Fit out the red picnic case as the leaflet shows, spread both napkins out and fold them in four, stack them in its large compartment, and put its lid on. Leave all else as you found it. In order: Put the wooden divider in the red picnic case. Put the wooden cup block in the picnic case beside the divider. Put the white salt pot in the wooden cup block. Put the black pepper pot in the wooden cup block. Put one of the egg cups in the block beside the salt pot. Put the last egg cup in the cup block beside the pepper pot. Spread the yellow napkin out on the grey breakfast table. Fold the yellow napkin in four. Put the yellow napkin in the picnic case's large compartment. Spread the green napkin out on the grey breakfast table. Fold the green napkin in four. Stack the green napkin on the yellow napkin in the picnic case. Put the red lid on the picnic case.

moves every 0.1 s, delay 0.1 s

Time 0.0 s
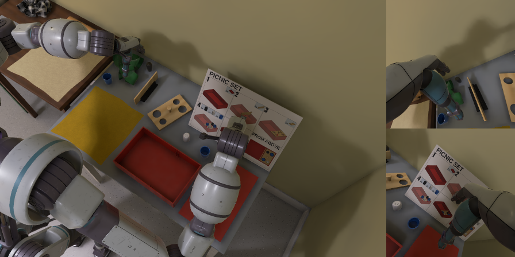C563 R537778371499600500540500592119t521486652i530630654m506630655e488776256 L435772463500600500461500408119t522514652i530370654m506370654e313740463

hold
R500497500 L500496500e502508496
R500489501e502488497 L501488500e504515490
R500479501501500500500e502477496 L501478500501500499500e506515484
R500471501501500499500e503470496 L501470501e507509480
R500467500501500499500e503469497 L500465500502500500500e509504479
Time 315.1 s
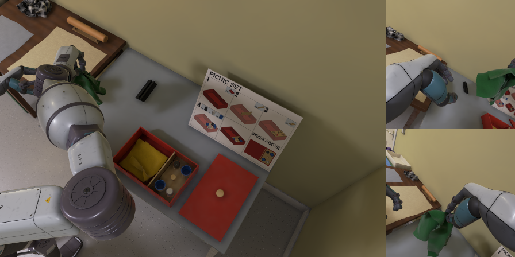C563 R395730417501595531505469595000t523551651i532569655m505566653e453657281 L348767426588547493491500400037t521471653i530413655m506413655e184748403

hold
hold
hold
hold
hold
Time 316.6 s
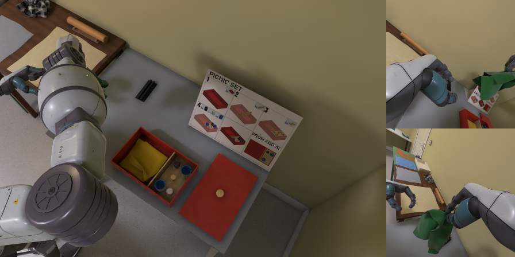C563 R401715414496598519473481594000t523551651i532569655m505566653e449638275 L356762423595519473474495404038t521471653i530413655m506412655e185756397

R508480495495487500500 L515494496494508485500
R505486497497491500500 L515493496494509485500
R501493499498495500500 L515493496494509484500
L515493496494509484500
L515493496494508484500
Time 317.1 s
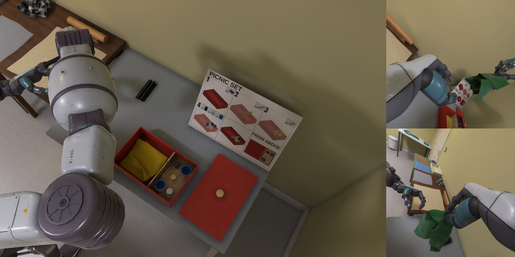C563 R404708412494599513458486589000t523551651i532569655m505566653e450643275 L363757421590491458458495410038t521471653i530413655m506412655e195767390

L515493496494508485500
L516493496493509485500
L515494496494508486500
L512495497495506488500e526517490
L508497498497504492500e518512491
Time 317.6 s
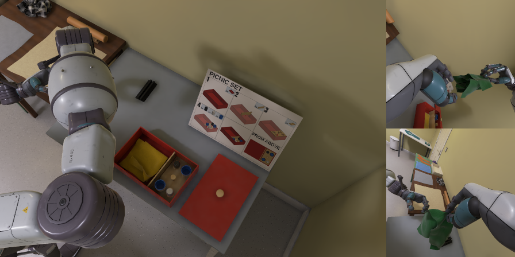C563 R404708412494599513458486590000t523551651i532569655m505566653e450643275 L370753418578464448444499417038t521471653i530413655m506412655e209777385

L504498499
hold
hold
hold
L500500500
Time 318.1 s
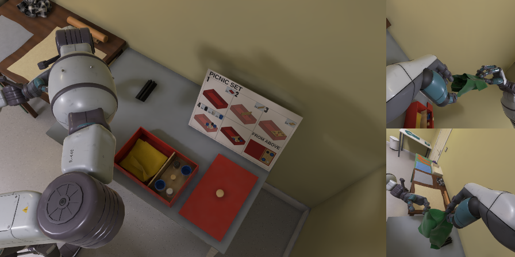C563 R404708412494599512458486590000t523551651i532569655m505566653e450643275 L372752418574459447442500419038t521471653i530413655m506412655e211778384

hold
hold
hold
hold
hold
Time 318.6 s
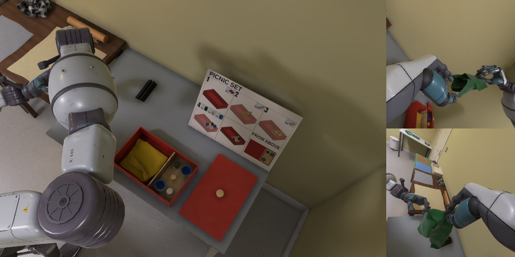C563 R404708412494599512458486590000t523551651i532569655m505566653e450643275 L372752418574459447442500419038t521471653i530413655m506412655e211778384

hold
hold
hold
hold
hold
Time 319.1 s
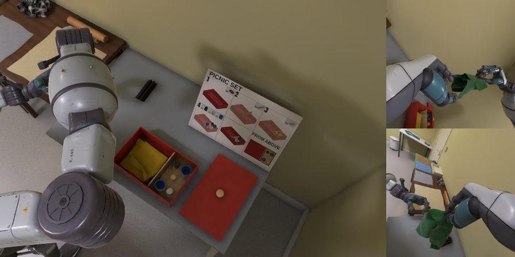C563 R404708412494599512458486590000t523551651i532569655m505566653e450643275 L372752418574459447442500419038t521471653i530413655m506412655e211778384

hold
hold
hold
hold
hold
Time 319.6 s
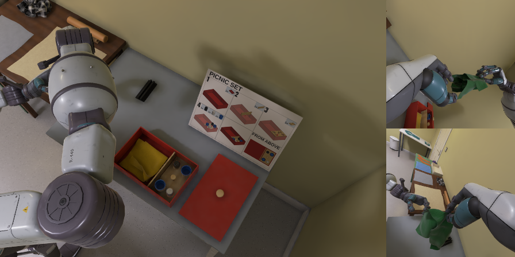C563 R404708412494599512458486590000t523551651i532569655m505566653e450643275 L372752418574459447442500419038t521471653i530413655m506412655e211778384

hold
hold
hold
hold
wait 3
L508496494
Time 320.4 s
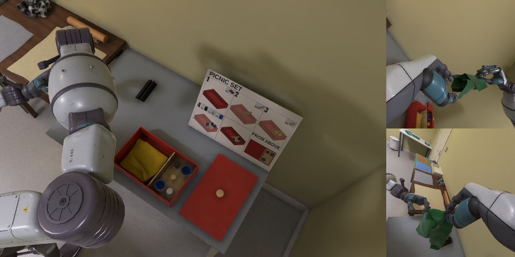C563 R404708412494599512458486590000t523551651i532569655m505566653e450643275 L372752418574459447442500419038t521471653i530413655m506412655e211778384

L517492487
L526487480500499500500
L529486479500498500500
L529484479
L526486481
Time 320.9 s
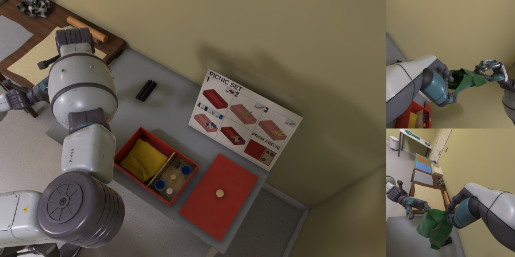C563 R404708412494599512458486590000t523551651i532569655m505566653e450643275 L384746409575459448443500418038t521471653i530413655m506412655e221782383

L521488484
L517491487
L510494493
L504497497
hold
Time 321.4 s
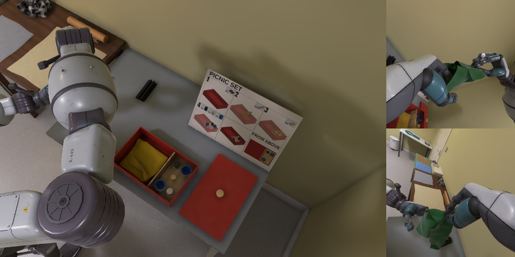C563 R404708412494599512458486590000t523551651i532569655m505566653e450643275 L391742404575459448443500418038t521471653i530413655m506412655e228784382

hold
hold
hold
hold
hold
hold
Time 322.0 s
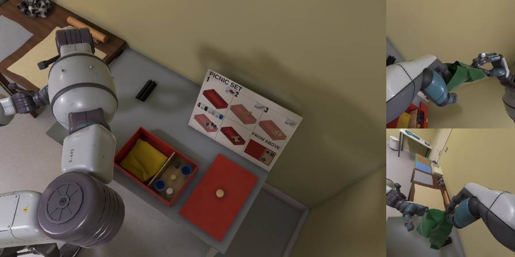C563 R404708412494599512458486590000t523551651i532569655m505566653e450643275 L391742404575459448443500418038t521471653i530413655m506412655e228784382

hold
hold
hold
Lt500498500i500503500m500503500
Lt500496500i500505500m500506500
Lt500496500i500505500
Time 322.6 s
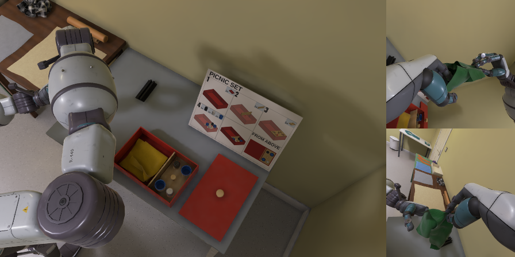C563 R404708412494599512458486590000t523551651i532569655m505566653e450643275 L391742404575459448443500418036t521471653i530415655m506414655e227784383

Lt500496501i500505500m500506500
Lt500497501i500505500m500506500
Lt500496500i500506500m500506500
Lt500494500i500506500m500506500
Lt500494500i500506500m500506500
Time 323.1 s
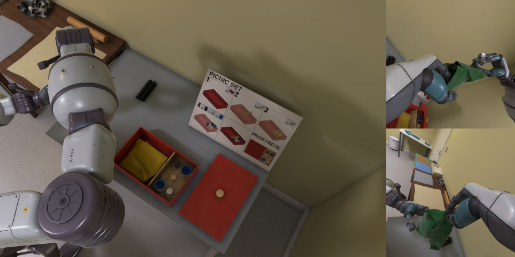C563 R404708412494599512458486590000t523551651i532569655m505566653e450643275 L391742404575459448443500418021t521465654i530423655m506423655e227784383

Lt500495500i500506500m500506500
Lt500494500i500506500m500506500
Lt500494500i500506500m500506500
Lt500494500i500506500m500506500
Lt500494499i500506499m500505499
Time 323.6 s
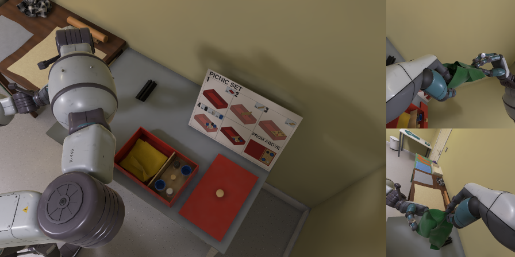C563 R404708412494599512458486590000t523551651i532569655m505566653e450643275 L391742404575459448443500418003t522456654i530432655m506433655e227784383

Lt500494499i500507499m500506499
Lt500494499
Lt500494500
Lt500496499
Lt502484494i499513495m500505497
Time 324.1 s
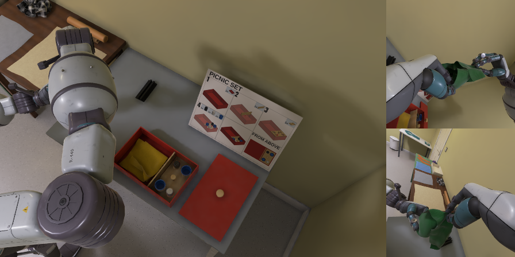C563 R404708412494599512458486590000t523551651i532569655m505566653e450643275 L391742404575459448443500418000t521453654i531435656m506438655e227784382

Lt503473489i498520492m501509496
Lt504467487i498523490m501510495
hold
hold
hold
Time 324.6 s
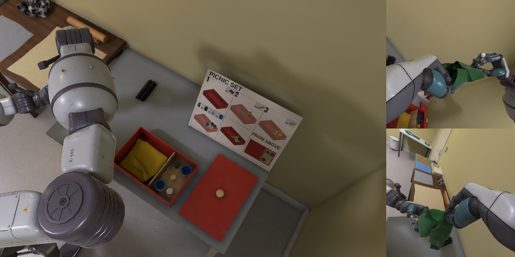C563 R404708412494599512458486590000t523551651i532569655m505566653e450643275 L391742404575459448443500418000t519450653i529437655m506439655e227784382

Lm501511494
hold
hold
L500499500
hold
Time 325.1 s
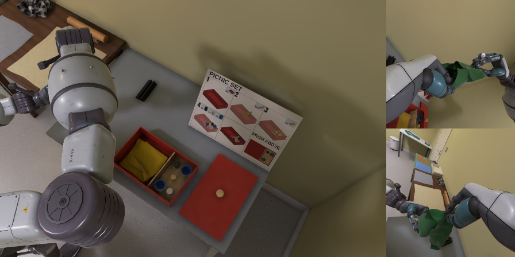C563 R404708412494599512458486590000t523551651i532569655m505566653e450643275 L391742404575459448443500418000t519450653i529437655m506439655e228784382

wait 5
R500499500
R501500499501500500500 L500499501501500501500
R504503498503501500500 L499496502505499503500
R507506497505503500500 L498492504510499505500
R510508495508504500500 L497489505514498508500
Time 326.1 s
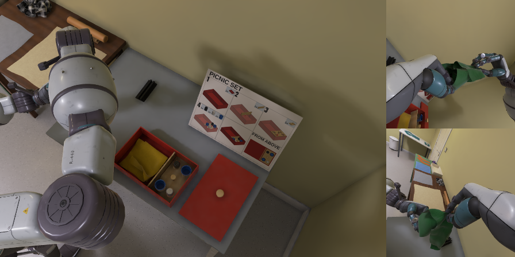C563 R405708412494599515458484590000t523551651i532569655m505566653e451645272 L391741405577463447444502417000t519450653i529437655m506439655e226781387

R511509494509504501500 L496487506516498509500t506471487
R512511493510504501500 L496486506517497510500
R512512493511505500500 L496486506518498510500
R513512493512505500500 L497486506518498511500
R511512493512505500500e503526474 L497485506518498511500
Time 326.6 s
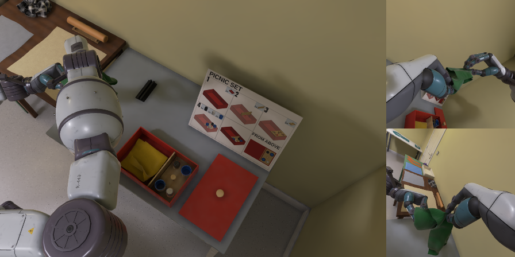C563 R411713410496595531466469589000t523551651i533569655m505566653e452652260 L389735408582491444446516418000t517449653i529438655m506437656e219762409

R510515493511505501500e503532476 L496486505517497511500e490442549
R508515494511506501500e502534478 L496486505518497510500e492439546
R507514495512506500500 L497485506518498510500e495436542
R505515495512505500500 L497487505517498510500e498437537
R503514495511504500500 L497489505515498509500e500445530
